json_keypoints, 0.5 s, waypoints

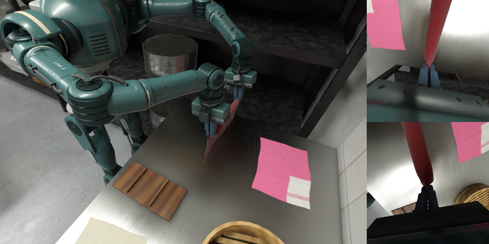R 552 -88 1032, 14 -3 -99, 97 -18 15, 4. L 589 147 1031, 14 -2 -99, -98 17 -14, 4. Base. Camera 646 -554 1522, -28 67 -69, 91 41 3
{"right": {"points": [534.5, -84.3, 1151.2, 539.8, -85.4, 1030.7, 563.3, -89.7, 1034.2]}, "left": {"points": [572.6, 149.1, 1150.0, 577.7, 148.9, 1029.5, 600.7, 144.9, 1032.8]}, "base": [0.0, 0.0, 0.000]}

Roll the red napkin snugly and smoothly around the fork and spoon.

{"right": {"points": [473.0, -74.0, 1098.4, 483.2, -75.7, 978.4, 502.6, -79.2, 981.8]}, "left": {"points": [511.5, 160.4, 1097.3, 521.5, 160.0, 977.3, 540.9, 156.5, 980.6]}, "base": [-0.1, -0.1, 0.000]}
